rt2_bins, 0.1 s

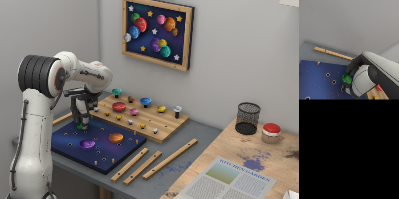R 587 290 43, -1 0 -100, 49 87 0, 34, tips 22 39 176, 33 95 178, 9 95 177, -14 61 79, -31 59 72. Base. Camera -470 -688 886, 75 47 -46, 55 -84 3

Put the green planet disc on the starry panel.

0 128 128 128 128 128 128 188 128 127 128 128 129 128 128 129 128 128 128 128 128 128 128 128 128 128
